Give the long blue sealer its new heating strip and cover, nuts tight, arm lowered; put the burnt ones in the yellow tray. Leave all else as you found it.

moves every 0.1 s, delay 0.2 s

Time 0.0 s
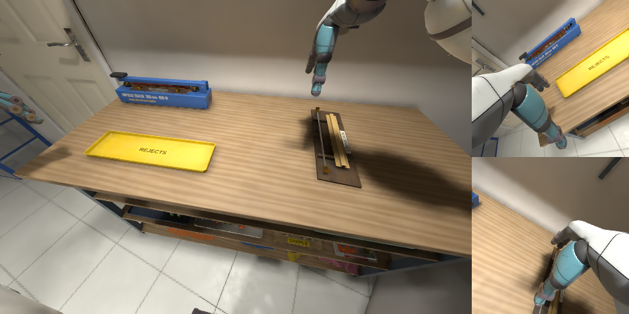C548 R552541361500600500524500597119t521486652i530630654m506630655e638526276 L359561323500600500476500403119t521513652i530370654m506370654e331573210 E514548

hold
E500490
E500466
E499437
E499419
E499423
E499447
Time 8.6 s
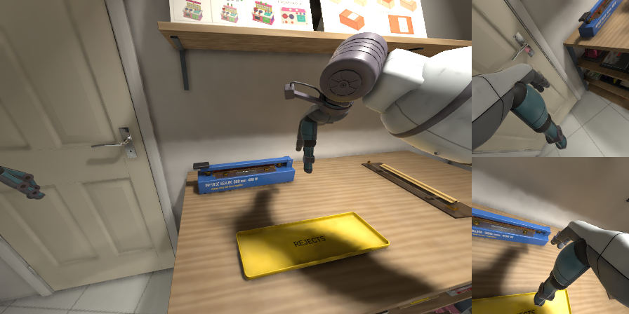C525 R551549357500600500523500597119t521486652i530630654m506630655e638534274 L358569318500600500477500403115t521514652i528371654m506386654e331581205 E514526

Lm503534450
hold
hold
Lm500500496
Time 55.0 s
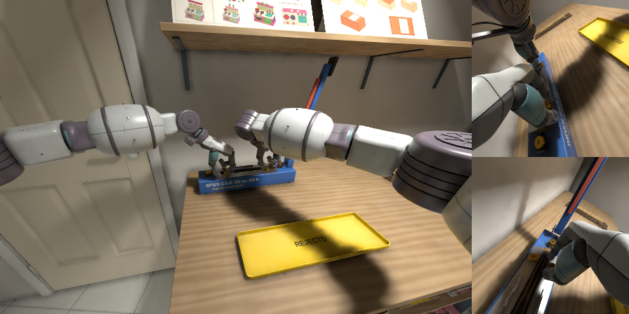C525 R536586408498598517595497531015t524531654i524578654m509554593e591533307 L486587392502600500405502470011t522464653i524419655m509445593e372532317 E514526

R507500488t495510498i500502501e514500494 L493502512
R510500488t494512497i500501500 L502502506i499508498
R509499490t496513497 L511501500i500511498
R496499495t499512498 L510500497i501510498
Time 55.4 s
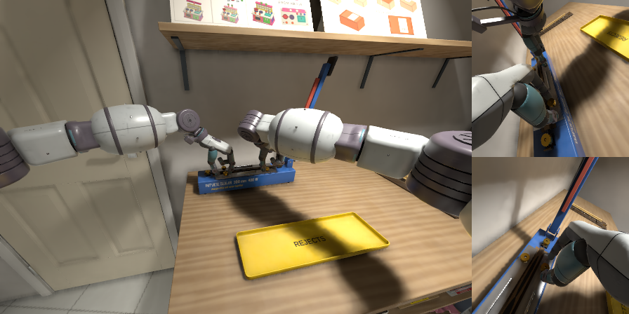C525 R539586404498598518595497531017t520530654i523580655m509554593e596533305 L485587396502600500405502470014t522464653i522413656m509445593e374533317 E514526

R484500501t501504500 L504500498i500507499
R482501508t502497501 Li499500500
R489502512t502495501 Li500497501
R497502509t502495501
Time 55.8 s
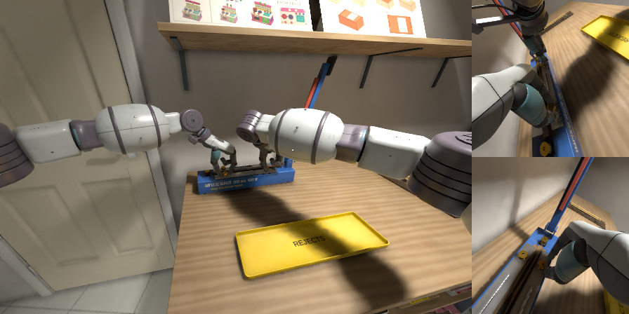C525 R535585404498598518595497531007t520540652i523580655m509554593e593533306 L487587396502600500405502469010t522464653i523422654m509445593e375532318 E514526

L501500500
Rt500499500
hold
R500500499 L501500501
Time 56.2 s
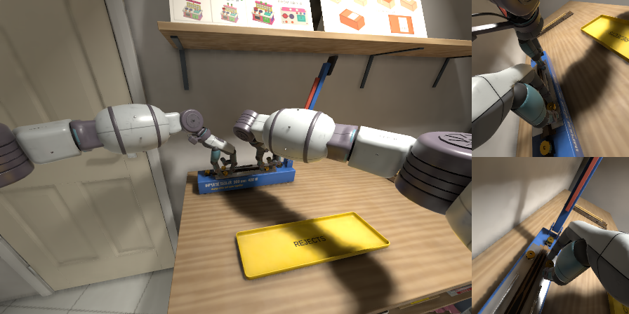C525 R534586406498598517595497530011t522535653i523580655m509554593e591534307 L487587396502600500405502469011t522464653i524420655m509445593e375532318 E514526

R502500494e506496497 L506500507
R503499488 L511500511
R500498486 L511500504
R496499489 L507500495
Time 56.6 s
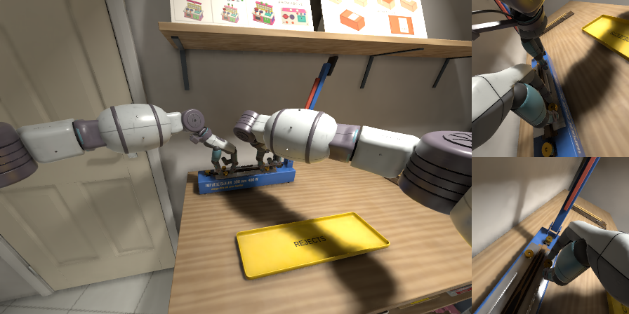C525 R535586404498598518595496530011t521535653i523580655m509554593e593533306 L490587398502600500405502469016t522469654i524420655m509445593e378532320 E514526

R494500498 L506499489t501491498
R494501507 L507499488t503489498
R495502511 L509498488t504487498
R494503512 L507498489t503486498e497501498
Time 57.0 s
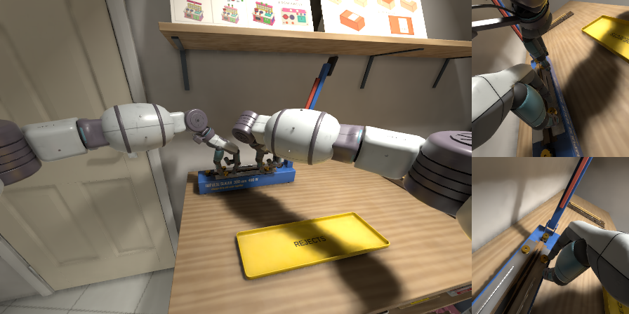C525 R533586402498598518595496530012t521535653i523582655m509554593e593533307 L492587395502600500405502469018t520472654i524420655m509445593e377531320 E514526

R492503512i501496499 L493499491t501488498e489504493
R494501512i501494499e491499503 L477501493t500499500
R507500510i501493499e501498499 L477501500500500500500t499504501
R520498509e509497496 L488500507t499506501
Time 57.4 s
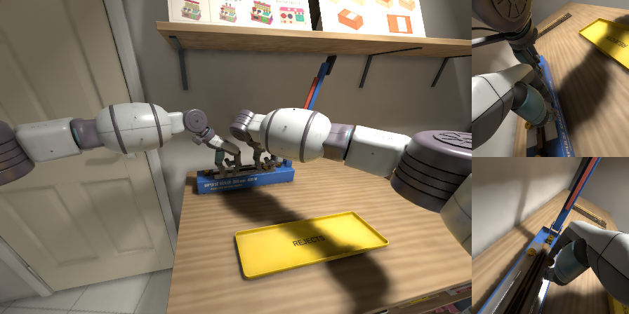C525 R531586406498599517595497530013t521536653i523584655m509554593e588533308 L489586390501600501405502469005t523458652i524420655m509445593e373531317 E514526

R521502501 L495503510
R513501494i499501500 L496503512i499500500
R508501490t498505499 L492503514
R507500489t495510498 L494503512i499504499
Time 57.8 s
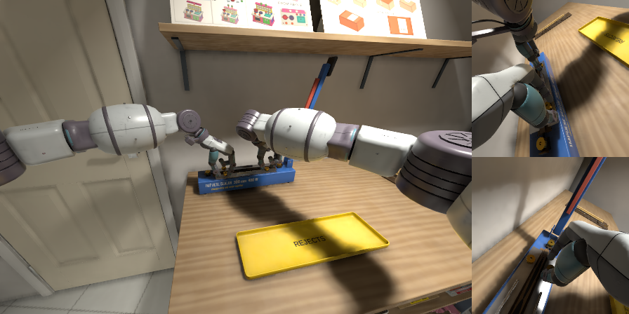C525 R537586408497598518595497531018t525528654i523578655m509554593e591533307 L485587394502600501405502470013t522464653i524416656m509445593e372532317 E514526

R509499487t493512498i500501500 L508501511i500508498
R508498487t495513498 L523501508i501510498e519500513
R494498490t498512498 L522500501e513502509
R479500494t500503499 L511500493i500500501e503499502
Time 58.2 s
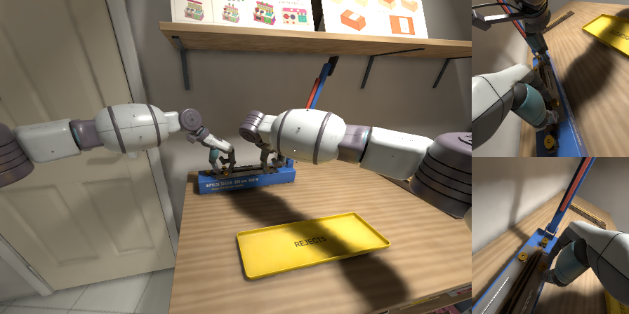C525 R540586403498598518595496530010t520536653i523580655m509554593e597534305 L489587399502600500405502469011t521465653i523420654m509445593e377532320 E514526

R478501500t502497500 L505500488t503492499i500498501e496498497
R487501507t502495501 L506499487t504489499
R495501511 L510499488t504488498
R495502512 L508499489t502489498
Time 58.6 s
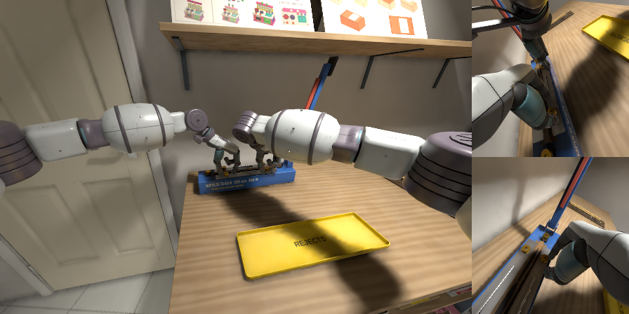C525 R533586402498598518595496530011t521538653i523583655m509554593e593534307 L492587395501600501405502469016t521470654i523420655m509445593e378532320 E514526

R492503513 L491500492
R494502512i501495499 L475500494t499501500
R507500510i501494499e500497500 L477500500t498504501
R521499508i501493499 L488501506
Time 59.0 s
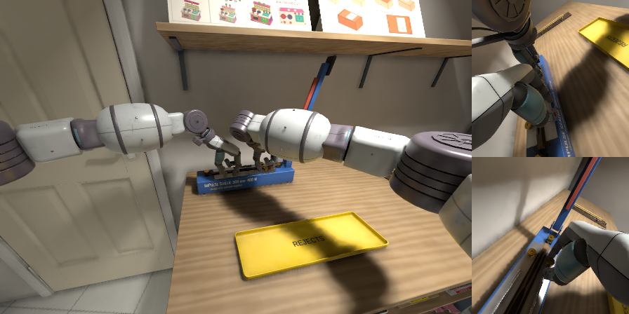C526 R531586407498598517595497530013t521536653i523584655m509554593e587534308 L489587391501600501405501469007t523460652i523420655m509445593e373531317 E514526

R522499501 L496502510t499503501
R513501494i499501500 L496503512
R507501489 L493502512t500501500
R507500488t495509498 L494502512
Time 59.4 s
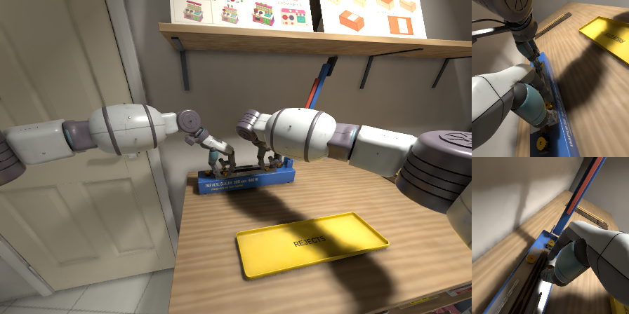C525 R537586408497598518595497531018t526528655i524578654m509554593e591533307 L485587394502600501405502470013t521464654i523416656m509445593e372532317 E514526

R509499487t493512498 L508501511i500508498
R509498489t495513497i500501500 L522501508i500510498e517501512
R497499495t498512498e501497499 L522500501
R485501501t501503499e488497505 L511501494i500501500
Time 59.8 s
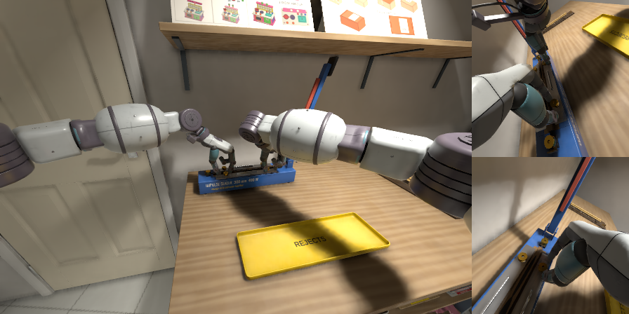C525 R540585403498598518595496530010t519537653i523580655m509554593e597533305 L489587399502600501405502469011t521465653i523420655m509445593e377532320 E514526

R482500508500500500500t502497501e483498507 L506499489t503493499i500498500
R489503511t503495501 L506500486t504489498
R498502509 L509498487t504488498
R501502504 L507498489t502489498
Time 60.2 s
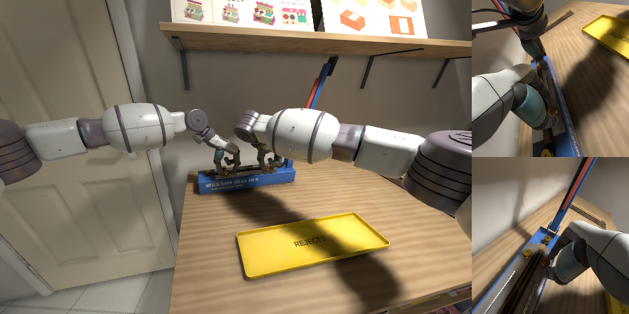C525 R535586405498598518595496530009t521538653i523581655m509554593e592533307 L492587395501600501405502469016t521470654i523421654m509445593e378531320 E514526

L492499491t501492499
L477500493t499499500e482507488
L478500499t498504501e486508491
L488502507e498504499
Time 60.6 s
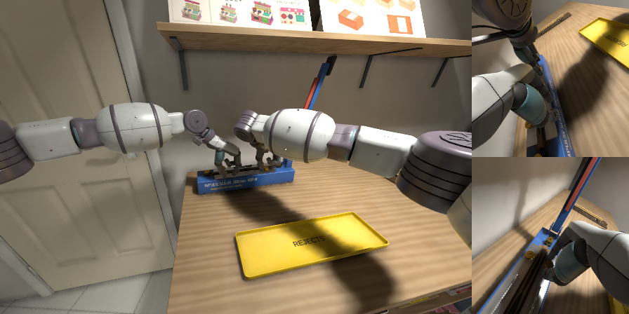C525 R534586406498598518595497530012t522535653i523581655m509554593e591533307 L489586391501600501405501469006t523459652i523420654m509445593e373531317 E514526

L495502511
L496502512
L493503512t500501500
L494502512
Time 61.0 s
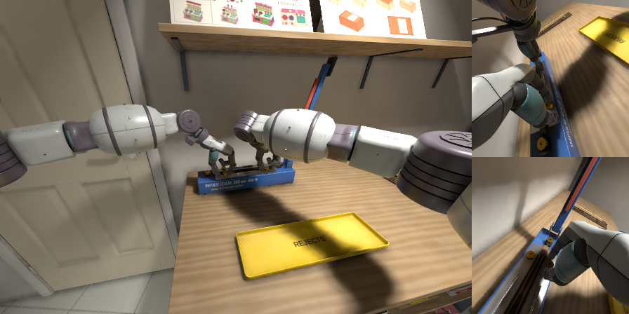C525 R534587406498598518595497530012t522536653i523581655m509554593e590534307 L485587394502600501405502470012t521463653i523416655m509445593e372533317 E514526

L507502511i500506500
L521501508i500508499
L521500501
L512500493i500501500
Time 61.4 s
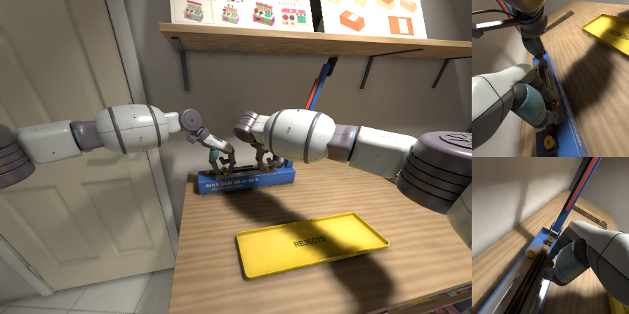C525 R534587406498598518595497530011t522536653i523581655m509554593e591534307 L488588399502600500405502469011t521464653i523420655m509445593e377533320 E514526

L507500488i500499500
L507499487t504491499i500498500
L509498487t504489499
L506498489t502489498
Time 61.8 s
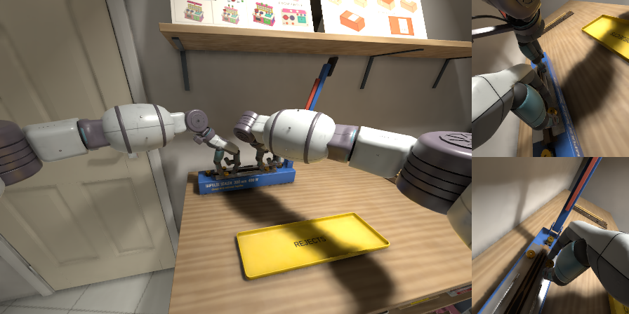C525 R534587406498598518595497530011t522536653i523581655m509554593e591534307 L492587395501600501405502469017t521471654i523420655m509445593e378531320 E514526

L492499491t500492498
L477500493t499500500e482506488
L478501499t499503501
L488502507t499504501
